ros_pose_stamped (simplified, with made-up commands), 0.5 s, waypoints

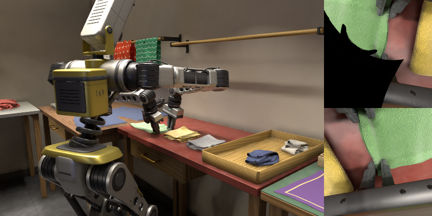R 426 -135 777, 7 20 -98, 43 88 21, 14. L 338 -96 779, 41 1 -91, -43 -88 -21, 15. Base. Camera -792 -679 1130, 88 43 -18, 43 -90 -2
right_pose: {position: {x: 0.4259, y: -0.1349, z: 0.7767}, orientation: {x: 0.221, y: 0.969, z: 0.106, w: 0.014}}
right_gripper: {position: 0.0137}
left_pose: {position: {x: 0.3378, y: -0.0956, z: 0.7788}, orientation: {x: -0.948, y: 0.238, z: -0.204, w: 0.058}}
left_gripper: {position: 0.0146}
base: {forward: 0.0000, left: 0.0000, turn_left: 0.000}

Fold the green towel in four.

right_pose: {position: {x: 0.4286, y: -0.1298, z: 0.7754}, orientation: {x: 0.220, y: 0.970, z: 0.106, w: 0.014}}
right_gripper: {position: 0.0083}
left_pose: {position: {x: 0.3399, y: -0.0898, z: 0.7782}, orientation: {x: -0.949, y: 0.238, z: -0.200, w: 0.058}}
left_gripper: {position: 0.0057}
